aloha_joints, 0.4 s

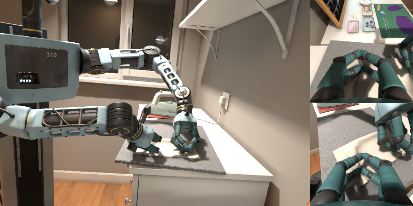R joints 57 -9 -56 54 86 -67 28, 475 223 899, -19 78 -59, 97 24 0, 0, tips 19 -1 131, 19 8 132, -19 7 125, -19 -7 125. L joints -60 115 33 94 -23 24 -161, 573 293 900, 53 -55 -65, -72 -69 0, 0, tips 19 3 131, 19 -6 133, -19 -7 125, -19 8 126. Torso joints 660. Camera 898 -252 1182, -65 73 -21, 73 68 9
[-1.056, 2.003, 0.583, 1.648, -0.404, 0.411, -2.812, 0.00, 0.019, 0.003, 0.131, 0.019, -0.006, 0.133, -0.019, -0.007, 0.125, -0.019, 0.008, 0.126, 0.994, -0.156, -0.975, 0.940, 1.507, -1.162, 0.489, 0.00, 0.019, -0.001, 0.131, 0.019, 0.008, 0.132, -0.019, 0.007, 0.125, -0.019, -0.007, 0.125, 0.660]

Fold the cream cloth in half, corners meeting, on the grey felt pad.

[-1.065, 2.002, 0.587, 1.649, -0.402, 0.407, -2.818, 0.00, 0.019, 0.000, 0.127, 0.019, 0.008, 0.123, -0.019, -0.010, 0.127, -0.019, 0.009, 0.127, 0.993, -0.157, -0.977, 0.939, 1.505, -1.160, 0.489, 0.00, 0.019, 0.000, 0.127, 0.019, -0.006, 0.123, -0.019, 0.008, 0.126, -0.019, -0.006, 0.125, 0.660]
